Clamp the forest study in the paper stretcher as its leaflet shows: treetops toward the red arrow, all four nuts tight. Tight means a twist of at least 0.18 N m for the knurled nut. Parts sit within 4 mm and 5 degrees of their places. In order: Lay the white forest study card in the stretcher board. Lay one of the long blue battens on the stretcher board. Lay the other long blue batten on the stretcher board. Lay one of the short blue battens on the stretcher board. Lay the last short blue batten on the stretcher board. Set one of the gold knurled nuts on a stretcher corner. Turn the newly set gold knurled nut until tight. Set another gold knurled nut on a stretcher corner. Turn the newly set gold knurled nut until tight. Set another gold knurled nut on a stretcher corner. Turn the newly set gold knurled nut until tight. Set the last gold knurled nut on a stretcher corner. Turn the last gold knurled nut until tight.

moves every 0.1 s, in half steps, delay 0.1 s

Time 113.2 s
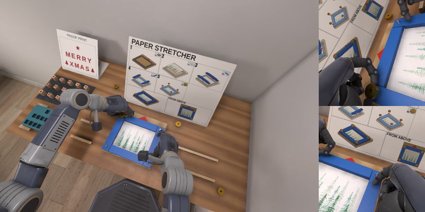C562 R501656287460590515536501593048t516503624i515590624m506543574r490540566l478539559e505613177 L464659320500600500410500457007t505468607i530439609m506455569r490458561l479460556e412616241

Lt504504500i496495500
Lt511504500i490495500
Lt514504500i487496500
Rt498506500 Lt511501500
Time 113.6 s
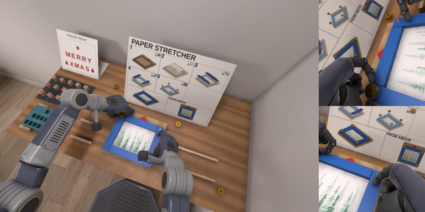C562 R501656287460590515536501593049t516503624i515590624m506543574r490540566l478539559e505613177 L464659320500600500410500457014t511473607i524433609m506455569r490458561l479460556e412616241

Lt506498499i496503499
Rt499507500i499496500 Lt502494499i500507499
Lt500492498i501510498
Rt499507500 Lt498493498
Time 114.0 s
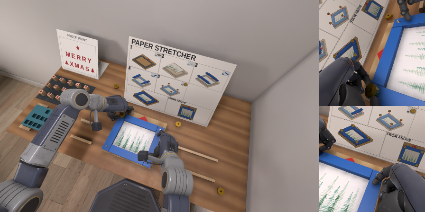C562 R501656287460590515536501593048t516504624i515590624m506543574r490540566l478539559e505613177 L464659320500600500410500457012t519472606i518435608m506455569r490458561l479460556e412616241

hold
Rt498507500i499495500 Lt497494498i503507497
Lt496493498i504507497
Rt498507500 Lt495492498i505508497
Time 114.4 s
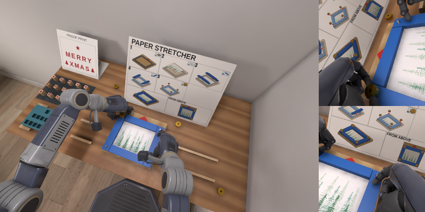C562 R501656287460590515536500593047t516505623i515590624m506543574r490540566l478539559e505613177 L464659320500600500410500457011t516471607i519436608m506455569r490458561l479460556e412616241

Rt499507500 Lt495492498i504508497
Lt496491498i503509497
Rt499507500 Li502509497
Lt499491498
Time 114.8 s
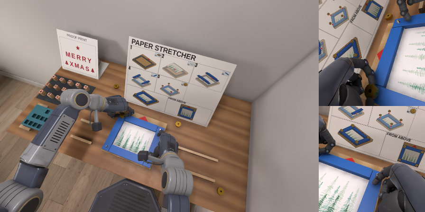C562 R501656287460590515536500593045t517507623i515590624m506543574r490540566l478539559e505613177 L464659320500600500410500457007t509469607i526438608m506455569r490458561l479460556e412616241

Lt497499500i503501500
Lt496502500i503498500
Lt496504500i502497500
Rt498506500i499494501 Lt501504500i498495500
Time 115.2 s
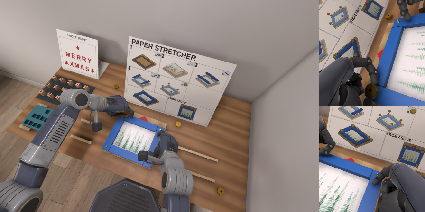C562 R501656287460590515536500593044t517508623i515590624m506543574r490540566l478539559e505613177 L464659320500600500410500457007t504468607i531438608m506455569r490458561l479460556e412616241

Lt508504500i492494500
Lt514504500i488495500
Lt513503500i489497500
Rt497503500 Lt508500499i494502499
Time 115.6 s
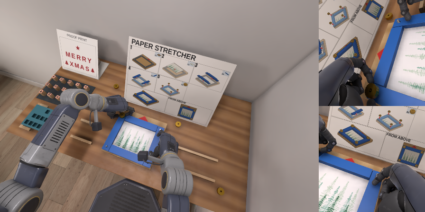C562 R501656287460590516536500593042t517510623i515589624m506543574r490540566l478539559e505613177 L464659320500600500410500457015t514473607i521432608m506455569r490458561l479460556e412616241

Lt503496499i498506499
Ri499495500 Lt501492498i501509498
Rt497502500 Lt498493498i501508498
hold
Lt497494499i502507498
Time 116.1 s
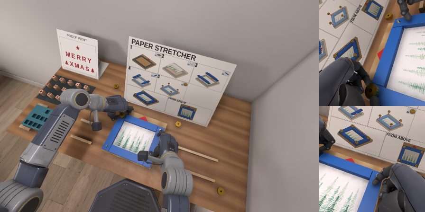C562 R501656287460590516536500593042t517510623i515589624m506543574r490540566l478539559e505613177 L464659320500600500410500457011t518471606i518435608m506455569r490458561l479460556e412616241

Rt497501500 Lt497493498i503507497
Ri499496500 Lt495493498i504507497
Lt495492498i504508498
Lt495491498i504509498
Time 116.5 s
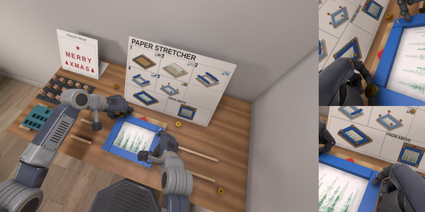C562 R501656287460590516536500593042t517510623i515589624m506543574r490540566l478539559e505613177 L464659320500600500410500457010t513470607i521436608m506455569r490458561l479460556e412616241

Rt497500500i500496500 Lt497491498i503509498
Lt498491498i501509497
Lt497498499i503503499
Rt497499500 Lt496501499i503499499
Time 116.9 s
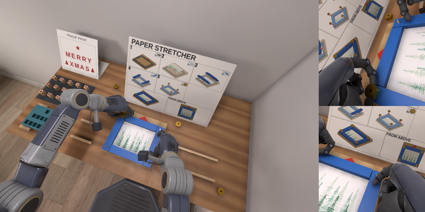C562 R501656287460590515536500593042t517509623i515589624m506543574r490540566l478539559e505613177 L464659320500600500410500457006t507468607i528439609m506455569r490458561l479460556e412616241

Ri499496501 Lt496503500i503497500
Lt499503500i500496500
Lt506504500i495495500
Rt497499500i499497500 Lt512504500i489495500
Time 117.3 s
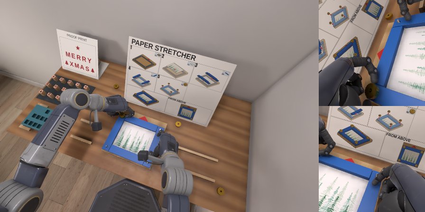C562 R501656288460590516536500593042t517509623i515588624m506543574r490540566l478539559e505613177 L464659320500600500410500457010t503470606i530436609m506455569r490458561l479460556e412616241

Lt514504500i487496500
Ri499498500 Lt510501500i492500500
Rt497498500 Lt505497499i497504499
Lt501493499i500508498
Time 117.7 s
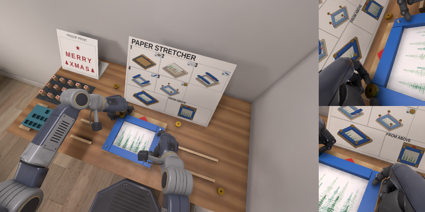C562 R501656288460590516536500593042t517509623i515588624m506543574r490540566l478539559e505613177 L464659320500600500410500457015t518474606i518432608m506455569r490458561l479460556e412616241

Lt500492499i501509498
Lt498493499
Rt496497500 Lt498494498
Ri499499500 Lt497494497i503507497
Lt496493497i504507497
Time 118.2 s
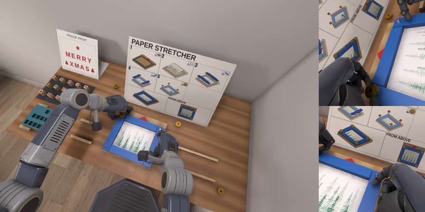C562 R501656288460590516536500593042t517509623i515588624m506543574r490540566l478539559e505613177 L464659320500600500410500457011t517471607i517435609m506455569r490458561l479460556e412616241

Lt496492498i505508497
Rt496496500 Lt495491498i504508497
Lt496491498i503509497
Lt498491498i502509497
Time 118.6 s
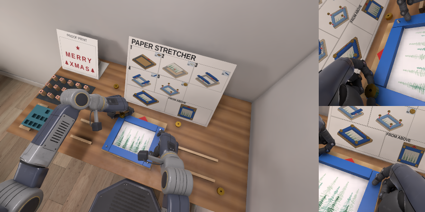C562 R501656288460590516536500593042t517509623i515589624m506543574r490540566l478539559e505613177 L464659320500600500410500457009t511470607i524437608m506455569r490458561l479460556e412616241

hold
Ri499500500 Lt497500500i503500500
Rt496495500 Lt496503500i503497500
Lt497504500
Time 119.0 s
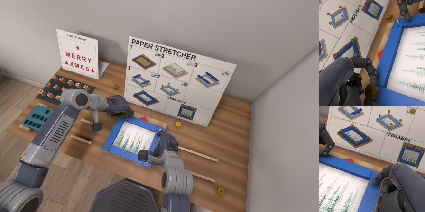C562 R501656288460590516536500593042t517509623i515588624m506543574r490540566l478539559e505613177 L464659320500600500410500457005t506467607i530440608m506455569r490458561l479460556e412616241

Lt503504500i497495500
Rt496495500 Lt510504500i491495500
Rt496495500 Lt514504500i487495500
Rt496494500 Lt512502500i490498500
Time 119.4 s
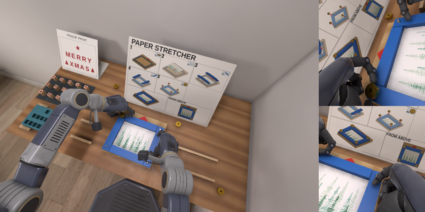C562 R501656288460590515536500593043t517508624i515588624m506543574r490540566l478539559e505613177 L464659320500600500410500457013t508472607i527434608m506455569r490458561l479460556e412616241

Ri499501500 Lt507499499i495502499
Lt502495499i499507499
Lt500492498i501509498
Lt498493498i501508498
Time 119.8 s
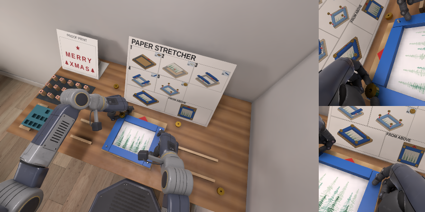C562 R501656288460590515536500593044t517507624i515589624m506543574r490540566l478539559e505613177 L464659320500600500410500457013t519473606i518434608m506455569r490458561l479460556e412616241

Rt496494500
Lt497494498i502507497
Lt496493498i503507497
Ri499501500 Lt495493498i504507497
Rt496495499 Lt495492498i505508498
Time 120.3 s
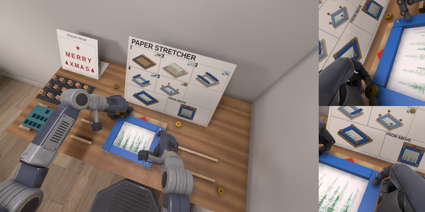C562 R501656288460590515536501593045t517506624i515589624m506543574r490540566l478539559e505613177 L464659320500600500410500457011t516471606i519436608m506455569r490458561l479460556e412616241

Rt496495499 Lt496491498i504509498
Rt496495499i499502501 Lt497491498i503509498
Rt495496500 Lt498491498
Rt495496500 Lt496498500i502502499
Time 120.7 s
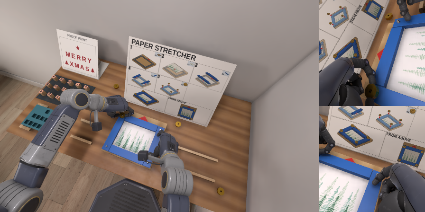C562 R501656287460590515536500593047t516504623i515589624m506543574r490540566l478539559e505613177 L464659320500600500410500457007t508469607i527438609m506455569r490458561l479460556e412616241

Lt496502500i503499500
Lt496503500i502497500
Rt496497499i499502499 Lt501504500i499496500
Lt507504500i493495500
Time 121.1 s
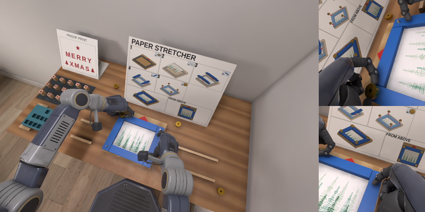C562 R501656287460590516536500593048t516503624i515589625m506543574r490540566l478539559e505613177 L464659320500600500410500457008t503469607i531438609m506455569r490458561l479460556e412616241

Rt496498500 Lt513504500i488495500
Lt514503500i489496500
Rt497499500 Lt509500499i493500499
Lt504497499i498505499
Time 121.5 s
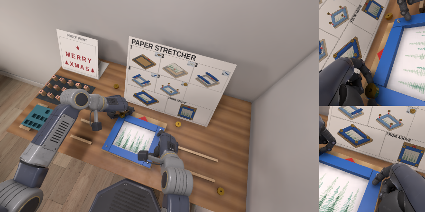C562 R501656287460590515536501593049t516503624i515589624m506543574r490540566l478539559e505613177 L464659320500600500410500457015t515473607i520432609m506455569r490458561l479460556e412616241

Rt498499500 Lt500493498i500509498
Lt498493499i501509498
hold
Lt498494498i502507497
